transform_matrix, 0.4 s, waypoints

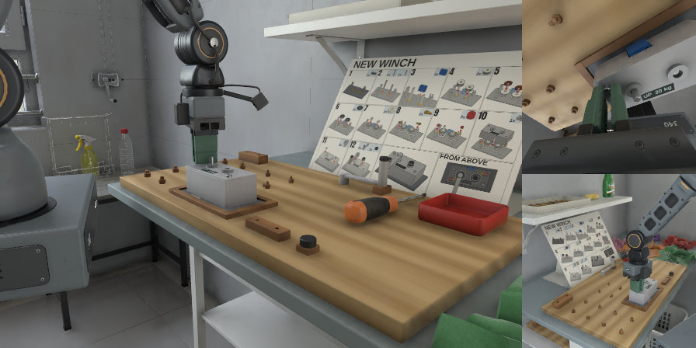R 370 89 87, 0 0 -100, 1 -100 0, 9. Camera 234 -589 219, 33 92 -24, 94 -34 0
matrix: 1.000 0.009 -0.003 0.370 0.009 -1.000 -0.001 0.089 -0.003 0.001 -1.000 0.087; gripper: 0.009

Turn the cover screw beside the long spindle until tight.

matrix: 0.993 -0.114 -0.003 0.371 -0.114 -0.993 -0.001 0.091 -0.003 0.001 -1.000 0.088; gripper: 0.000
